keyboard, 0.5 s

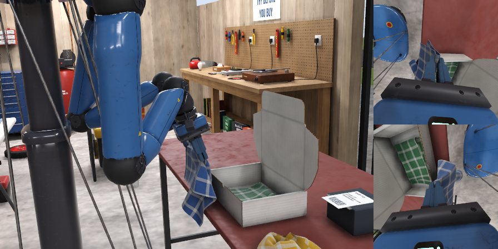R 30 361 1146, 32 94 9, -91 33 -25, 3. L -13 360 1301, 31 94 10, 91 -33 26, 11. Base. Camera 527, -1 22 97, 100 5 0

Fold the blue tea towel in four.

R> z3 L> x5 B 2 -94 -0.1
